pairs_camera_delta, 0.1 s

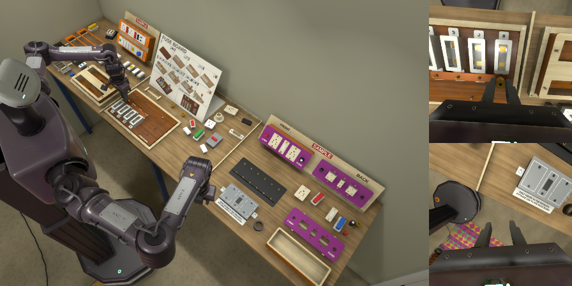R -52 232 1197, -1 53 85, 98 16 -10, 37. L -480 -246 1584, -1 53 85, -73 -58 36, 21. Base. Camera 1270, 0 -53 -85

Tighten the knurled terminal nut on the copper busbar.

R: position x=+0 y=+0 z=+0 | L: position x=+0 y=+0 z=+0 rotation rx=-0.2 ry=+14.7 rz=+23.3 grip=-21 | base forward=+0 left=+0 turn_left=+0.0
